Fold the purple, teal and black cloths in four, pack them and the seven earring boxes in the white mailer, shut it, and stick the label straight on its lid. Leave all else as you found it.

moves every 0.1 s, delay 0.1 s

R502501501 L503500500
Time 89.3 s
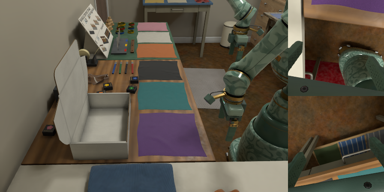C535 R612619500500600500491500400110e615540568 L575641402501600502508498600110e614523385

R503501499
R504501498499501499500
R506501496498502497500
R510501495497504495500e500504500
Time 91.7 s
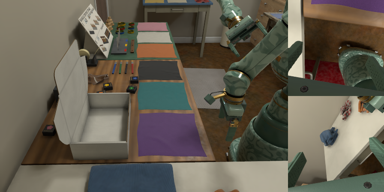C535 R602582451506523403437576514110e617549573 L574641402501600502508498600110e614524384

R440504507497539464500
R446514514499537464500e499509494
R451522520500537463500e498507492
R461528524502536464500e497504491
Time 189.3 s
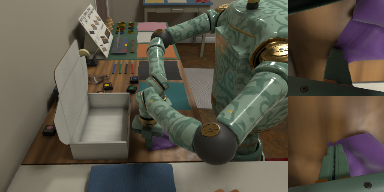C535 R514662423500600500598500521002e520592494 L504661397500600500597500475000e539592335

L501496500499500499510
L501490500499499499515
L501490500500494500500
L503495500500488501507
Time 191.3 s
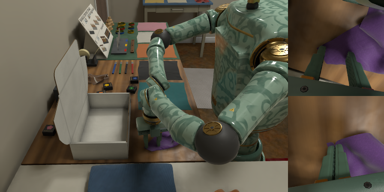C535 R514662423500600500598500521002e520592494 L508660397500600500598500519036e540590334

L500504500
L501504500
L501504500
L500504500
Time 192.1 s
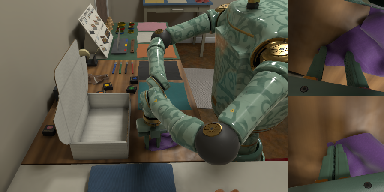C535 R514662423500600500598500521002e520592494 L508661398500600500598500519031e540591335

L500504500500499500496
hold
L500504499500500500495
hold
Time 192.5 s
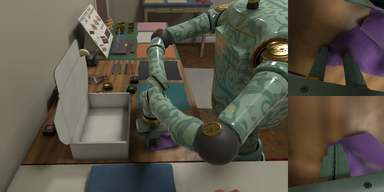C535 R514662423500600500598500521002e520592494 L508661398500600500598500520023e540591335

L500504499500500501496
hold
L500504499499500500496
hold
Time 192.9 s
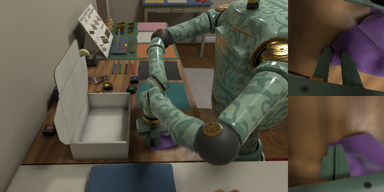C535 R514662423500600500598500521002e520592494 L508661398500600500598500519016e540591334

L500504499500500500495
hold
L500504499500500501497
hold
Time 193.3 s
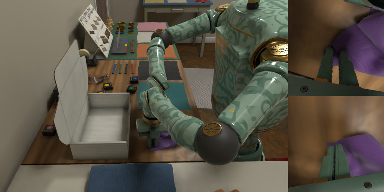C535 R514662423500600500598500521002e520592494 L508661398500600500598500519007e540591335

L500504499499500500497
hold
hold
hold
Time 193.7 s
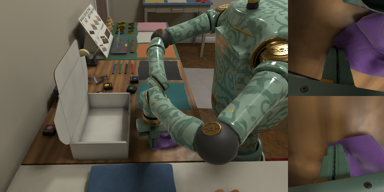C535 R514662423500600500598500521002e520592494 L508661398500600500598500519002e539591335

hold
hold
hold
hold
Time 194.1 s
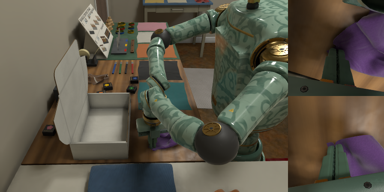C535 R514662423500600500598500521002e520592494 L508661398500600500598500519002e539591335

hold
hold
hold
hold
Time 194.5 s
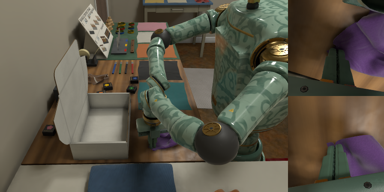C535 R514662423500600500598500521002e520592494 L508661398500600500598500519002e539591335

hold
hold
hold
hold
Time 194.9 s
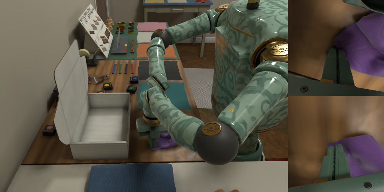C535 R514662423500600500598500521002e520592494 L508661398500600500598500519002e539591335

hold
hold
hold
hold
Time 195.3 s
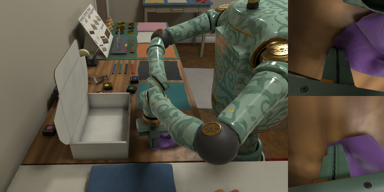C535 R514662423500600500598500521002e520592494 L508661398500600500598500519002e539591335

hold
hold
hold
hold
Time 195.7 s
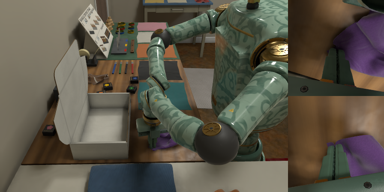C535 R514662423500600500598500521002e520592494 L508661398500600500598500519002e539591335

hold
hold
hold
hold
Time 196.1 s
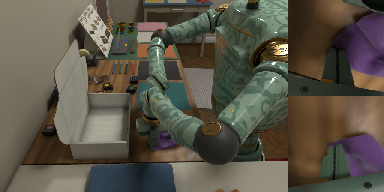C535 R514662423500600500598500521002e520592494 L508661398500600500598500519002e539591335

hold
hold
hold
hold
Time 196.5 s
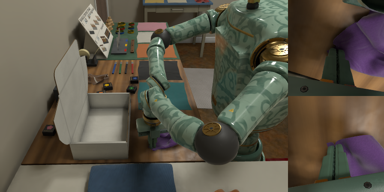C535 R514662423500600500598500521002e520592494 L508661398500600500598500519002e539591335

hold
hold
hold
hold
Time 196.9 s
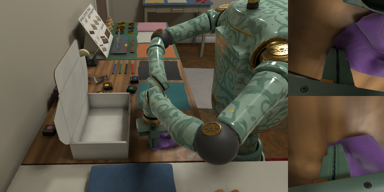C535 R514662423500600500598500521002e520592494 L508661398500600500598500519002e539591335

hold
hold
hold
hold
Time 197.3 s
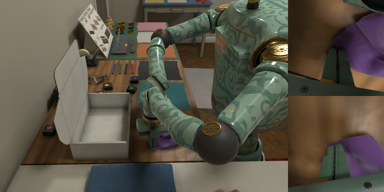C535 R514662423500600500598500521002e520592494 L508661398500600500598500519002e539591335

hold
hold
hold
hold
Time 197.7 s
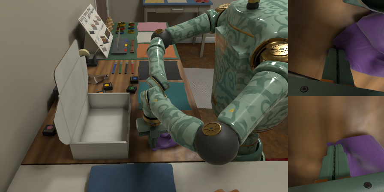C535 R514662423500600500598500521002e520592494 L508661398500600500598500519002e539591335

hold
hold
hold
hold
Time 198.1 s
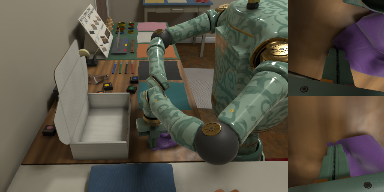C535 R514662423500600500598500521002e520592494 L508661398500600500598500519002e539591335

hold
hold
hold
hold
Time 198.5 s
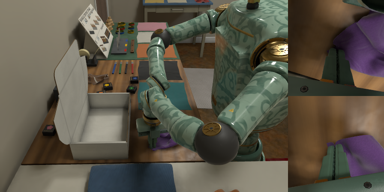C535 R514662423500600500598500521002e520592494 L508661398500600500598500519002e539591335

hold
hold
hold
hold
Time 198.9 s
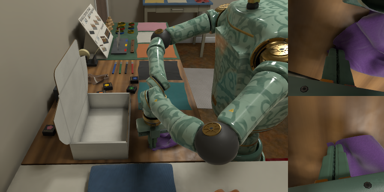C535 R514662423500600500598500521002e520592494 L508661398500600500598500519002e539591335

R499495503 L500499498
R498490505 L501493498
R498488506 L501488499
R499487506 L501486499
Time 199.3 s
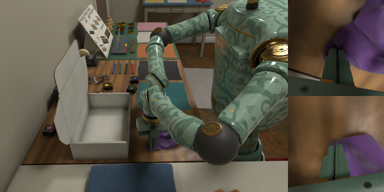C535 R513659425500600500598500521002e519590495 L508659397500600500598500519002e540590334

R498487506 L500486498
R498487507 L500486498500499500500
R497485509500502500500 L500484499500494500500
R496482511500505500500 L500481499500488500500
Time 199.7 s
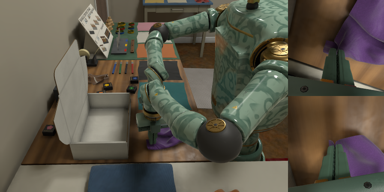C535 R512653428500600500598500520002e518586498 L508653396500600500598500521002e540587333

R496481511500506500500 L499480499500486500500
R496481512500506500500 L499481499500486500500
R496480512500505500500 L500481499500485500500
R495480512500505500500 L500481499500485500500
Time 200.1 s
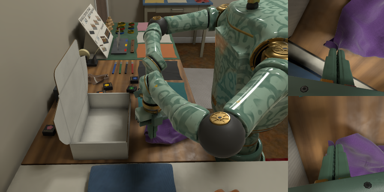C535 R510645433500600500599500512002e517580504 L507645396499600500591501541002e540581332

R495481511500506500500 L499481499500486500500
R496481512500506500500 L499481499500486500500
R496481512500506500500 L499480499500486500500
R496480511500505500500 L500480499500487499500
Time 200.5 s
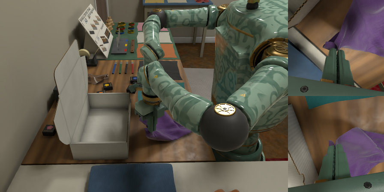C535 R508637438499600500600501503002e516573509 L507636395499600500580500560002e540576331

R496477507500503499500 L499478499500492499500
R497475503 L498475500500497500500
R498475502 L497474501
R498475502 L497474500
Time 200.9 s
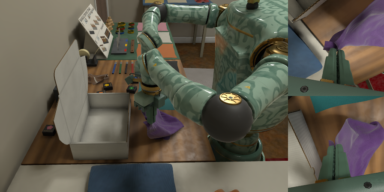C535 R506626441500600499600500499002e517566513 L506626395500600500573500568002e540569331

R498474502 L497475500
R498474501 L498475500
R498475501e502487501 L498475500
R498475502 L498474500
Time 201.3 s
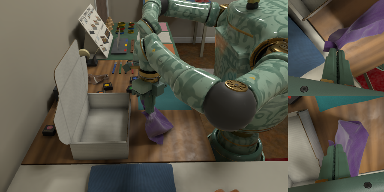C535 R505615441500600499600500500002e517559513 L505615395500600500574500568002e540563331

R498474502 L497474501
R498474501 L497475501
R498474501 L498475500
R498476501 L498476500
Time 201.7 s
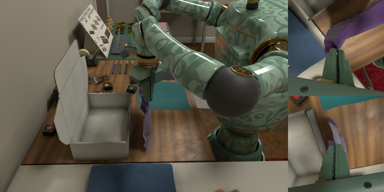C535 R504605442500600500600500499002e519552513 L504605395500600500574500568002e540556333

R499486501 L499485500
hold
hold
hold
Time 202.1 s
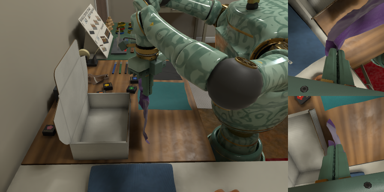C535 R503599442500600500600500500002e520548513 L503598395500600500574500568002e540552334

hold
hold
hold
hold
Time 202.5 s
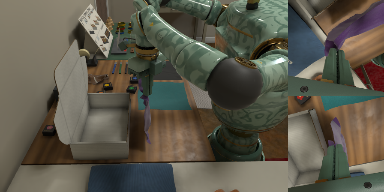C535 R503599442500600500600500500002e520548513 L503599395500600500574500568002e540552334

hold
hold
hold
hold
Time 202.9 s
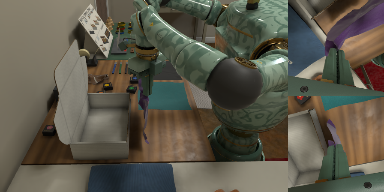C535 R503599442500600500600500500002e520548513 L503599395500600500574500568002e540552334

hold
hold
hold
hold
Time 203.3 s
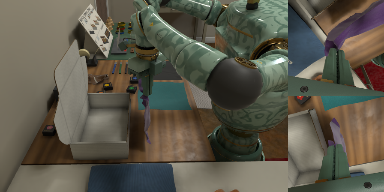C535 R503599442500600500600500500002e520548513 L503599395500600500574500568002e540552334

hold
hold
B498500500
B489500500
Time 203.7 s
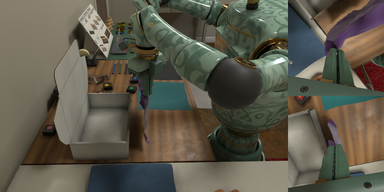C535 R503599442500600500600500500002e520548513 L503599395500600500574500568002e540552334

B476500501
R504497500 B467500501
B468500501
B481500500
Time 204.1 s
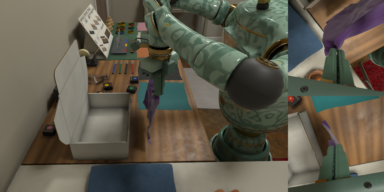C535 R515599442500600500600500500002e529548513 L515598395500600500574500568002e549552334

R496502500500501500500
hold
hold
hold
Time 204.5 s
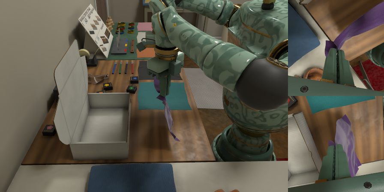C535 R516599442500600500600500499002e534548513 L516599395500600500574500568002e554552334

hold
hold
hold
hold
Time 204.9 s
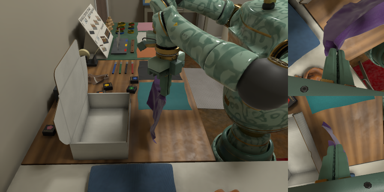C535 R517599442500600500600500499002e534548513 L517599395500600500574500568002e554552334

R514500500500500497500 L514500500500500497500
R526501500500500494500 L526501500500500494500
R530502501500500494500 L530501500500500494500
R531502501500500494500 L530501501500500494500
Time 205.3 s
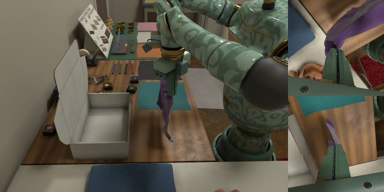C535 R524599442505600500600495499002e534547514 L524599395505600500574496568002e555552332

R531502500500500493500 L530501501500500493500
R530502500500500493500 L529501500500500493500
R525502500500500494500 L525501500500500494500
R520502500500500495500 L521501500500500495500
